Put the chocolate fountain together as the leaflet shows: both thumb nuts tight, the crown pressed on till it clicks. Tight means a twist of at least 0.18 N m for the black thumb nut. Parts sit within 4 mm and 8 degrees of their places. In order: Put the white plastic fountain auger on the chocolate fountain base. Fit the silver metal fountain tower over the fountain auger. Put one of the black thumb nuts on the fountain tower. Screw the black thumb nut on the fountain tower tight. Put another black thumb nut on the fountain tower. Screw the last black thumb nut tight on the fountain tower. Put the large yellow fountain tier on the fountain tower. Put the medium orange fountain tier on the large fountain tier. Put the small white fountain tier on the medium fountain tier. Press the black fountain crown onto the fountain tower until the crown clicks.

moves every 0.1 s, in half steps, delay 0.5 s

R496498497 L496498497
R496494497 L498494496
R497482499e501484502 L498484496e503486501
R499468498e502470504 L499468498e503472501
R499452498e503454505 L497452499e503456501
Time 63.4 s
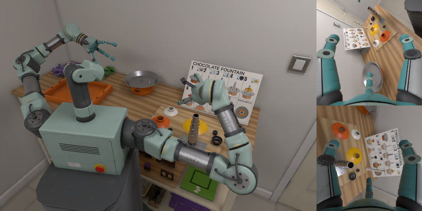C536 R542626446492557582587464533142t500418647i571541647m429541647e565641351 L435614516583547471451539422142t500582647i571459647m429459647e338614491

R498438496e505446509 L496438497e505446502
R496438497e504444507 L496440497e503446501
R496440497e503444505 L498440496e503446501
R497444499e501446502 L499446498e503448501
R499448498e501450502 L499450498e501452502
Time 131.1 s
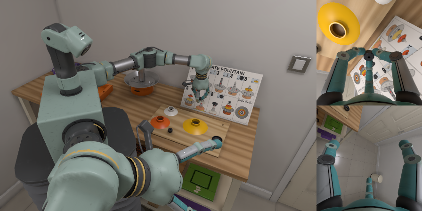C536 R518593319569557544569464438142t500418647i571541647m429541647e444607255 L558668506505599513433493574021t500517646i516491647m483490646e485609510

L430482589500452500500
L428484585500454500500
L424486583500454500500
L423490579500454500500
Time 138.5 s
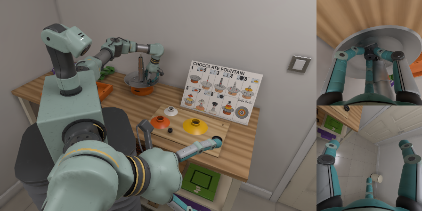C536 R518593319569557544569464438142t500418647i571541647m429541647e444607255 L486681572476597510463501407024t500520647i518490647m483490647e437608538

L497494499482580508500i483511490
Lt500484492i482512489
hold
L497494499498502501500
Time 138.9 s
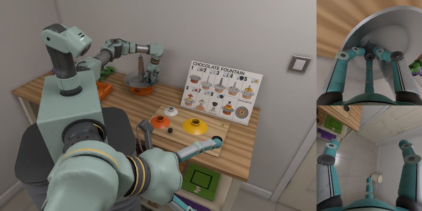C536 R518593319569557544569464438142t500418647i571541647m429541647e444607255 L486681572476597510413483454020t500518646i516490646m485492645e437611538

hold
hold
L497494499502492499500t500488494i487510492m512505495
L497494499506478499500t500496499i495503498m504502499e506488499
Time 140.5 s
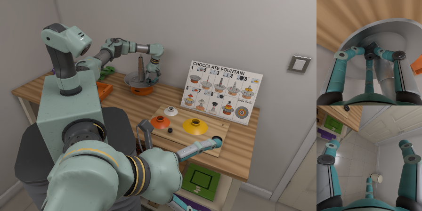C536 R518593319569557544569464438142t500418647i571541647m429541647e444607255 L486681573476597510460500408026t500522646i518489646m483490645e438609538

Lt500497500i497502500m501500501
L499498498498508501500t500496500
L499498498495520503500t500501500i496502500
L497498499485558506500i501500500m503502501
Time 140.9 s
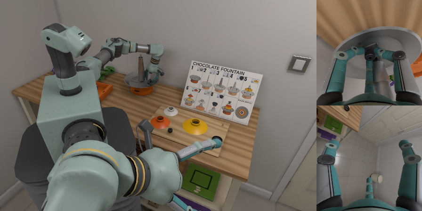C536 R518593319569557544569464438142t500418647i571541647m429541647e444607255 L486681573476597510470503405026t500522646i518489646m483490645e438608538

L497498499476596511500t500492497i491506495m508505496
L497498499470624512500t500483493i482512489m518510490
L496498497469632515500t500478489i474516482m524513483e501508502
L497496499469628515500t500480490i476516484m522512485
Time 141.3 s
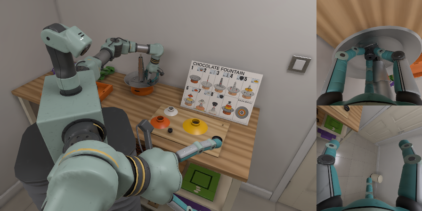C536 R518593319569557544569464438142t500418647i571541647m429541647e444607255 L486681572476597510467502405024t500520647i517490647m483490646e438609538

L497496499473616513500i477515485m521511487
L497494499480580509500t500483492i480514488m518509490
Lt500487494i485511491m512506494
Lt500486493i483512490m513506493
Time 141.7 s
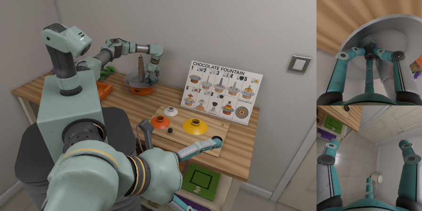C536 R518593319569557544569464438142t500418647i571541647m429541647e444607255 L486681573477597510423488437021t500519646i515490646m485492645e437611538

Lt500484492i481513488m515507492
L497496499501500502500t500483491i480514487m517508491
Lt500486493i484511490m513507493
L497496499503492501500t500495498i494504497m505503498
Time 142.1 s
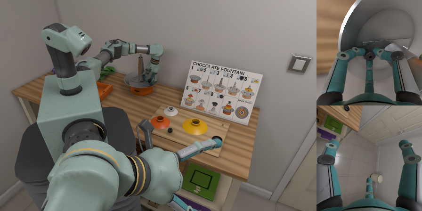C536 R518593319569557544569464438142t500418647i571541647m429541647e443607255 L487681573477597510403477495020t500519646i515490646m486492644e437611538

L497496499506478499500t500501500i501500500m499500500
L497496499515442494500t500502500i502499500m498499500
L496496497524404489500
L497496499529376486500t500501500
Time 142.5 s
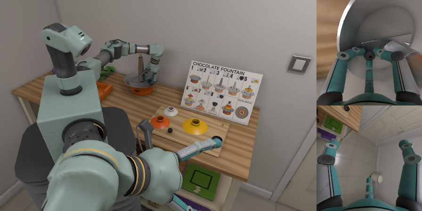C536 R518593319569557544569464438142t500418647i571541647m429541647e443607255 L487681573477597510403477498020t500519646i515490646m486492644e437612538

L497498499531368485500
L499498498531372485500i498500500
L499498498529384486500m501501500e505484497
L499496498520420491500
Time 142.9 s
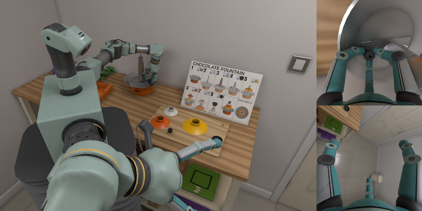C536 R518593319569557544569464438142t500418647i571541647m429541647e444607255 L486681573476597511405479478025t500521647i519489647m484491645e437611538

hold
hold
hold
hold
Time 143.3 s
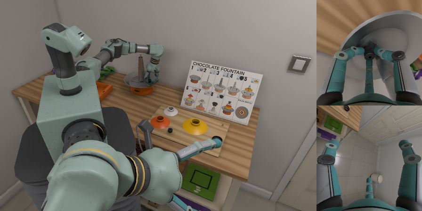C536 R518593319569557544569464438142t500418647i571541647m429541647e444607255 L486681573476597510446496416026t500522647i518488647m483490645e437609538

L497498499498508501500t500499500i499502500m499499501
L497498499494520501500t500492497i491507496m506504498
L497498499485558506500t500489495i487509493m511506495
L497498499476596511500t500489495i487509492m512507494
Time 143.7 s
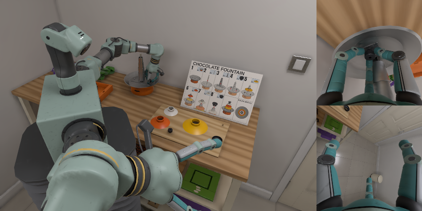C536 R518593319569557544569464438142t500418647i571541647m429541647e443607255 L486681573476597510470503405025t500522647i517489647m483490645e438608538

L497496499471624514500t500488494i485510491m514507492
L496496497469632515500t500486493i483511490m516508491
L496496497468628513500t500484492i482512489m517508490
L496494497473616513500i483513489m517508491
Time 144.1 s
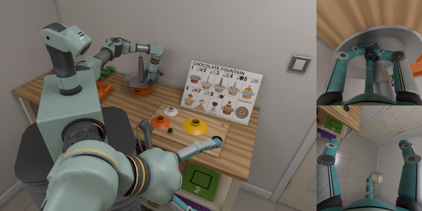C536 R518593319569557544569464438142t500418647i571541647m429541647e443607255 L486681573476597510458499409022t500520646i515490646m484491645e438608538

L497494499480580509500t500482491i480515487m519509489
Lt500480489i478516484m521510487
Li477517483m522510486
Lt500479489m522510487
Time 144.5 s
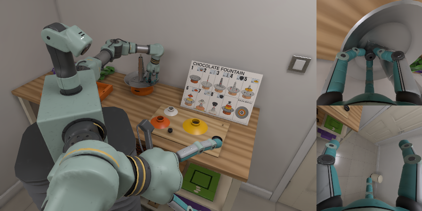C536 R518593319569557544569464438142t500418647i571541647m429541647e443607255 L487681572477597510409482462020t500519646i514489645m485493644e437611538

L496494500501500502500
L496494500501498502500t500484492i482513488m517508491
L496494500503492501500t500495498i494505497m506503498
L496496500506478499500t500501500i501500500m499500500
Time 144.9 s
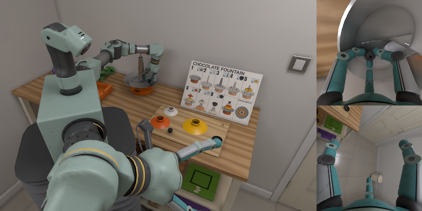C536 R518593319569557544569464438142t500418647i571541647m429541647e443607255 L487681572477597510403477498020t500519646i514490645m486493643e437612538

L496496500515442494500t500502500i501499500m498499500
L495496498524402489500
L497496499530376488500e509482500
Re509502500 L499498498532366487500
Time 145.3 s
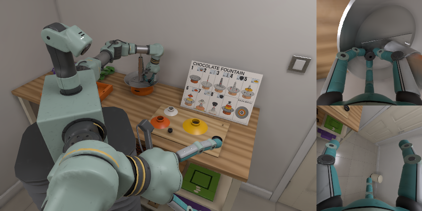C536 R518593319569557544569464438142t500418647i571541647m429541647e443607255 L487681572477597510403477497020t500520646i515489646m486492644e437612538

L500498500531370485500
L499498498529384486500i497501499m501502500
L499496498519422489500m501502499
L496496497509460495500i499501499m501501499
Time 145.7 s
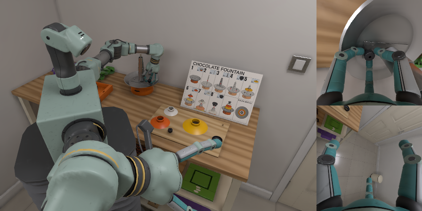C536 R518593319569557544569464438142t500418647i571541647m429541647e443607255 L486681573477597510414484452026t500521646i518488646m483491644e437611538

Lm501501499
hold
L499496498
Lt500497501i503500501m495497503
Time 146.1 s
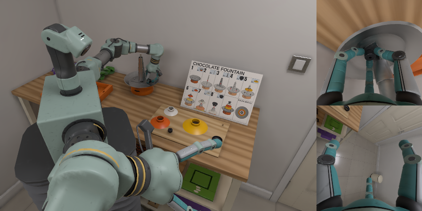C536 R518593319569557544569464438142t500418647i571541647m429541647e444607255 L486681573476597511464501407025t500522646i517488646m483491644e437609538

L499496498498508501500t500496500
L499498498496520502500t500499500m496498502
L497498499488558507500t500493496i491506496m509505496e504502500
L498498501478596510500t500485492i480512489m520511489
L498498501471624514500t500479488i474515483m526515483
L497496499467632514500t500482491i480512488m519510489
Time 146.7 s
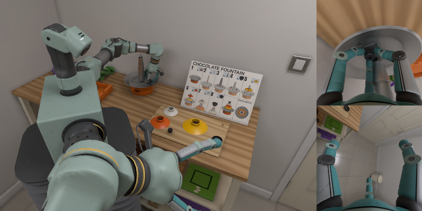C536 R518593319569557544569464438142t500418647i571541647m429541647e444607255 L486681573477597510469502405026t500521647i518489646m481490645e437609538

L497496499469628515500t500481490i479513487m520510489
L496496500473616513500t500480489i479514486m521510488
L498496501482580510500t500482490i482513488m519509490
L496496500489542506500t500480489i479515486m520510488
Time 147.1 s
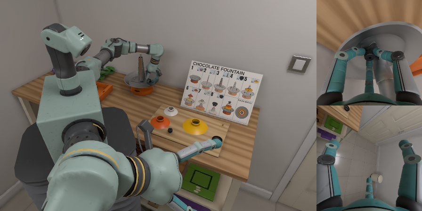C536 R518593319569557544569464438142t500418647i571541647m429541647e444607255 L486681572477597510437493423020t500519646i515491645m484492644e437610538

hold
Lm520509489
Li479515486
Lt500484492i484512490m515507493
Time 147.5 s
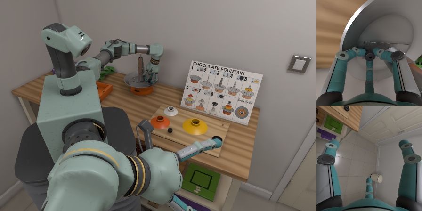C536 R518593319569557544569464438142t500418647i571541647m429541647e444607255 L486681572477597510403478487019t500519646i515491644m485493643e436612538

L497496499503492501500t500495498i494504497m505503498
L497496499506478499500t500501500i500499500m499500500
L496496500515440494500t500501500i501499500
L497496499524402489500e509486500
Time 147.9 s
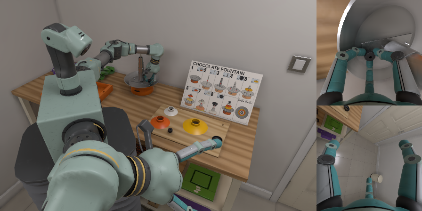C536 R518593319569557544569464438142t500418647i571541647m429541647e444607255 L486681572477597510403477499019t500519646i515491644m485493643e436612538

L497496499529376486500
L497498499531368485500
L497498499531370485500i497500499
L499498498529384486500i497501499
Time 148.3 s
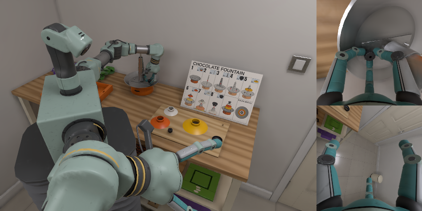C536 R518593319569557544569464438142t500418647i571541647m429541647e444607255 L486681572476597511403477491023t500520646i517490645m484492644e437612538

L499496498520420491500
Li496501498m501502499
Lt500499499
L499498498500498500500
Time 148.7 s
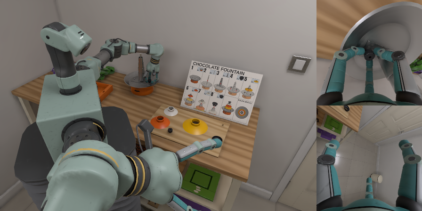C536 R518593319569557544569464438142t500418647i571541647m429541647e443607255 L486681573476597510431491428025t500521646i518489645m483491644e437609538

Li497501499m502503499
hold
Li500501500m499499501
L497496499500502500500t500492497i493505497m507502498
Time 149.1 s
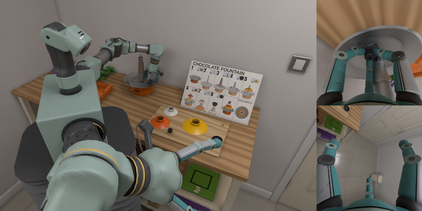C536 R518593319569557544569464438142t500418647i571541647m429541647e443607255 L486681573476597510469503405024t500521646i517490645m483491644e437609538

L497496499500506500500t500487494i486509493m514507494
L497496499496516502500t500486494i485510492m516509492
L499496498493532504500t500486494i485510492
L499496498483564507500
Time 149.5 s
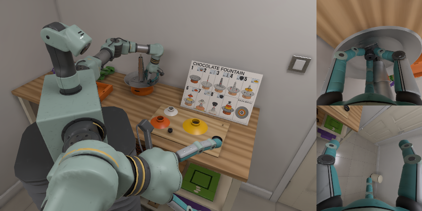C536 R518593319569557544569464438142t500418647i571541647m429541647e443607255 L486681573476597510469503405024t500521646i516489644m483491644e438609538

L499496498476594511500
L497496499472614511500e501506502
L497496499471622514500
L496496497471622514500
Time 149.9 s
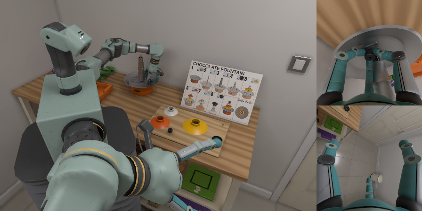C536 R518593319569557544569464438142t500418647i571541647m429541647e443607255 L486681573476597510462501408021t500519645i515490644m485492644e437609538

L496496497473612513500t500485493i486513492m516507492
L496496500480578509500m515506492
Lt500483491i484515489m518507490
Lt500480489i481517486m520508488
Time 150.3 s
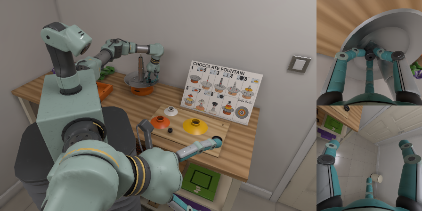C536 R518593319569557544569464438142t500418647i571541647m429541647e443607255 L487681573477597510417486446020t500520646i514489644m484493644e437610538

L495496498501502502500t500479489i480518485
Lm520509489
hold
hold
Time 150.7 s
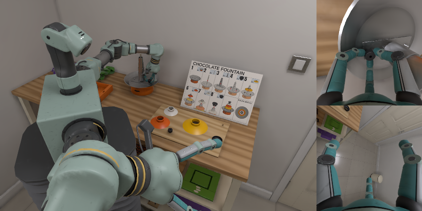C536 R518593319569557544569464438142t500418647i571541647m429541647e443607255 L487681573477597510403477497020t500520646i514489645m485493643e437612538

L495496498503492501500t500484492i484513489m515507492
L496496500506478499500t500495498i495505497m505503498
L496496500513440495500t500501500i501500500m499500500
L496498497522402490500t500502500i501500500m499500500
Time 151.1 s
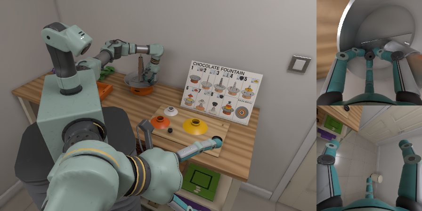C536 R518593319569557544569464438142t500418647i571541647m429541647e443607255 L487681573477597510403477498019t500519646i514489644m486493643e437612538

L496498497530374488500
L497498499533366486500
Re505498502 L497498499532370487500e508482498
L497498499529384486500i498500499
L499498498520420491500i497500499
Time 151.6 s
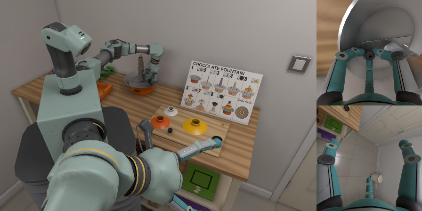C536 R518593319569557544569464438142t500418647i571541647m429541647e443607255 L486681573477597510404479479023t500521646i516488645m485492643e437611538

L499496498m502502499
hold
Lt500499500
hold
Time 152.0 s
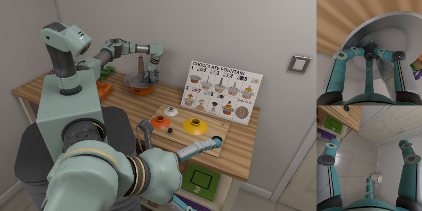C536 R518593319569557544569464438142t500418647i571541647m429541647e444607255 L486681573476597510446495416025t500521646i517488645m483491644e438609538

Lm502503498
hold
Lt500499499
L500496496i498501499m503503498
